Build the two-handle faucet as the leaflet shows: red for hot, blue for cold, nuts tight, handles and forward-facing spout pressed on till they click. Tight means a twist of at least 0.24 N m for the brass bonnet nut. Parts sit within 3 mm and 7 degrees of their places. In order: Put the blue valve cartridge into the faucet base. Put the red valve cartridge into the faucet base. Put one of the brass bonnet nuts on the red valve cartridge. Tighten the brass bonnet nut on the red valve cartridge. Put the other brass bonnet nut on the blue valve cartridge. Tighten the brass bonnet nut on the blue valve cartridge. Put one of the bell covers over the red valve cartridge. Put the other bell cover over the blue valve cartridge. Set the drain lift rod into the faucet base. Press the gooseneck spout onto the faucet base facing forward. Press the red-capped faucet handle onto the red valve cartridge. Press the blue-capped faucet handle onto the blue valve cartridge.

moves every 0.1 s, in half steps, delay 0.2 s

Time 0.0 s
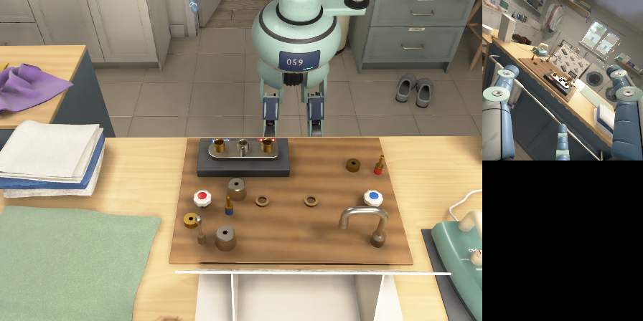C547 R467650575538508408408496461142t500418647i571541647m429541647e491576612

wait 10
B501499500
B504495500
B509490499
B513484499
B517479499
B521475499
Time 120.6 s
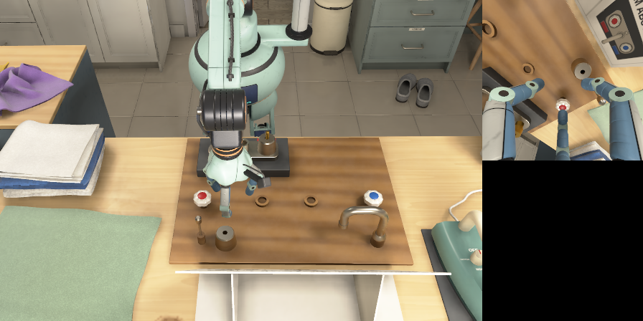C547 R486689397500600501406501466066t500459647i536521647m464521647e487608481

R489534466
R496518483
hold
R500500500
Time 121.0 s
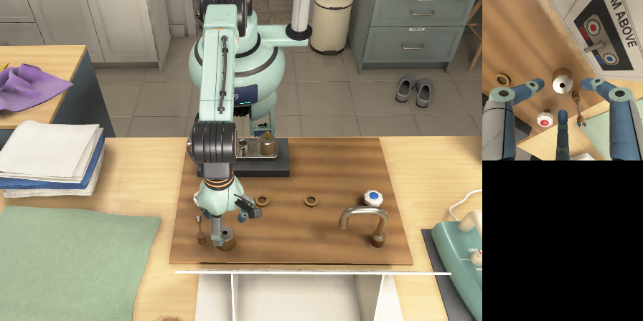C547 R482697389500600500406500466066t500459647i536521647m464521647e485621475

hold
R500504500
R503516500
R504530499
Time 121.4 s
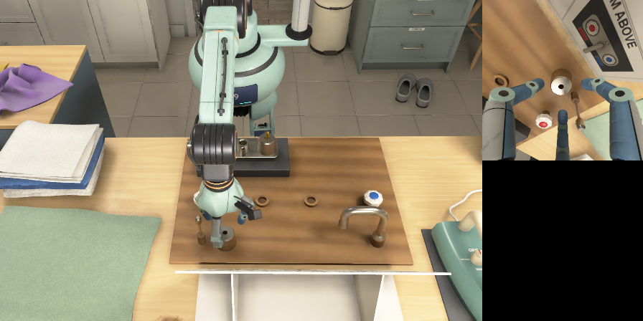C547 R482697389500600500406500466066t500459647i536521647m464521647e485621475

R504536499
R503534500
R501530502
R498526501
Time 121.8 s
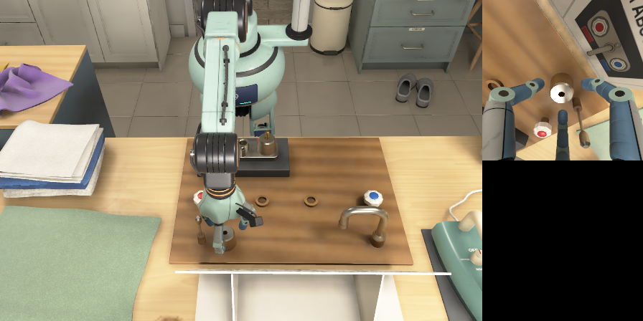C547 R483704389500600500406500466066t500459647i536521647m464521647e486623474

R500516500
hold
hold
hold
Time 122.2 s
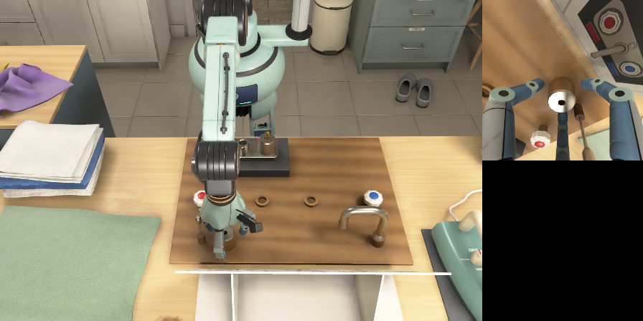C547 R483708389500600500406500466066t500459647i536521647m464521647e486625474

Rt500513500i490494500m510494500
hold
Rt500513500i489494500m510494500
Ri495497500m504497500
Rt500501500i496497500m500499500
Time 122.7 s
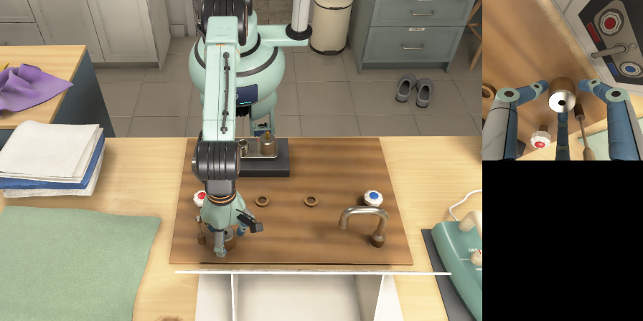C547 R483708389500600500406500466047t500470647i528516647m472516647e486624474

Rt500508496i491495496m510494496
Rt500516493i482489491m520489491
Rt500515494i484491492m519490492
R500490503t500515494i483490492m519489491
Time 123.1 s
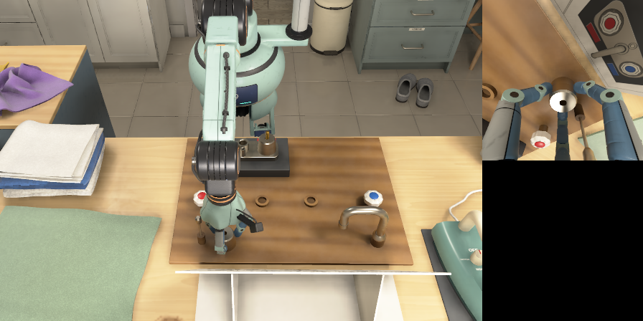C547 R483708389500600500406500466039t500474646i524514646m475515646e486624474

R499470506t500516493i481489491m520488490
R499450516500498500500
R498432528500496500500
R496420539500496500500t500518493i478488489m523487489
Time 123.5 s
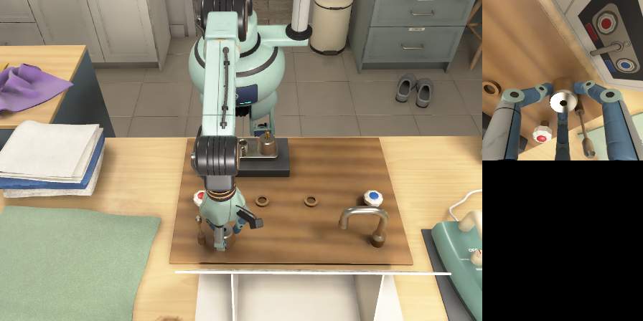C547 R483702391500600500406500465039t500475646i524514646m475514646e486619476

R496412547501494502500t500520491i475487487m525485487
R496414554501494502500t500521491i474486486m526485486
R496422564502492499500
R494436578502490499500
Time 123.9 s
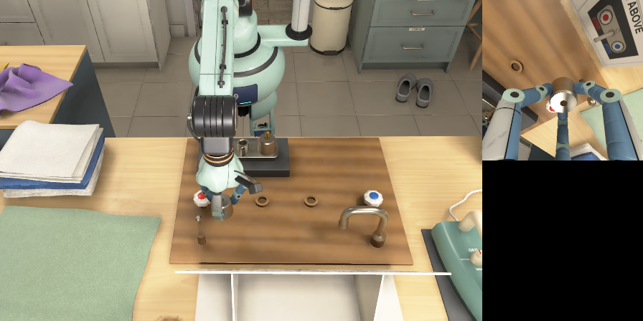C547 R482684401499600499408499461038t500475646i524514646m475515646e486600485

R493454591502490499500
R493472598503490500500
R491490602503488500500
R491502602502488499500
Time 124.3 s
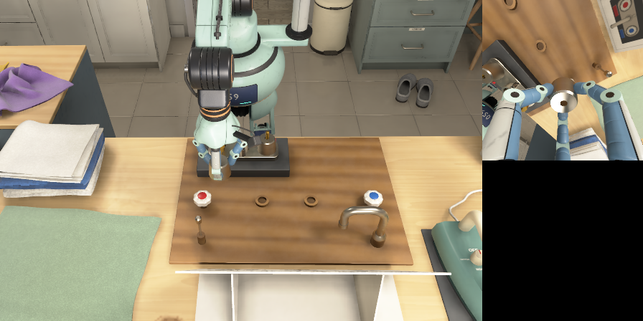C547 R481674420500600499411500454038t500475646i524514646m475515646e485582502

R491508602502488499500
R493512598503488500500
R495516587503490500500
R495516569500492500500
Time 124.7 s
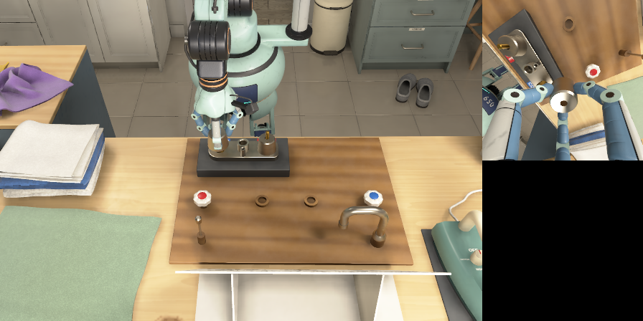C547 R479676442500600500416500446038t500475646i524514646m475515646e485571518

R494512551500494500500
R497508531
R499504513
hold
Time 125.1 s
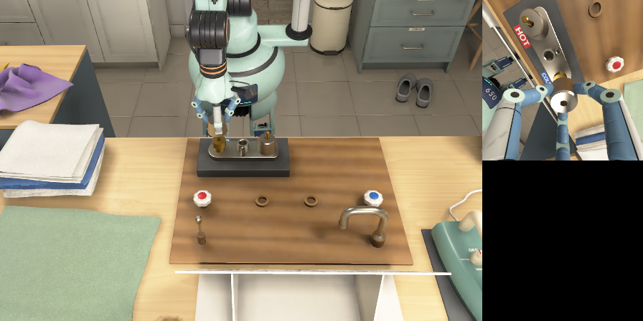C547 R479678453500600499418499443038t500475646i524514646m475515646e485567525

hold
R500518500503500500500
R500536500
R500544500
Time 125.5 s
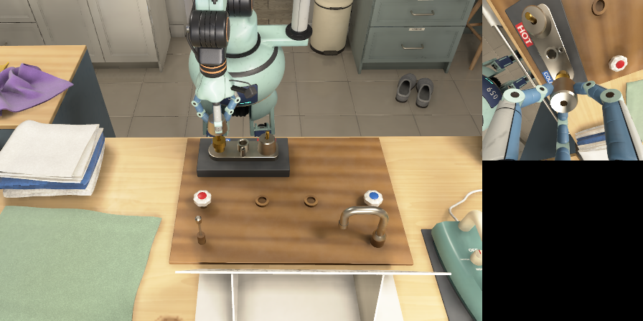C547 R478680454500600500418500443038t500475646i524514646m475515646e485568524

R500542503
R500530503
R500518500
R500512500
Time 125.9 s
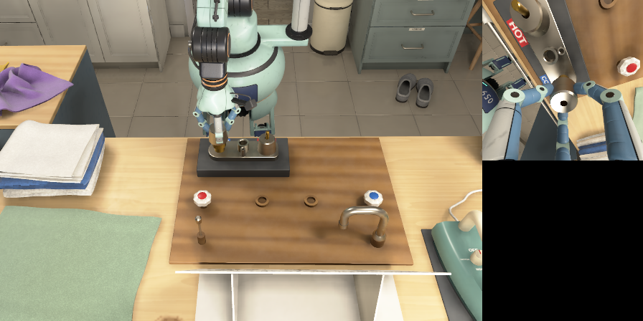C547 R478689454500600501418500443038t500475646i524514646m475515646e485570519

R500514500
R500520500
R500524500
R500526500
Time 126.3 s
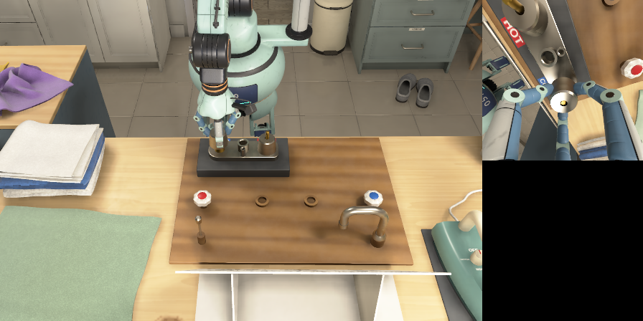C547 R478692454500600501418500443038t500475646i524514646m475515646e485571517

R501526502
R500516500t500520491i473486485m527485485
R500504500
hold
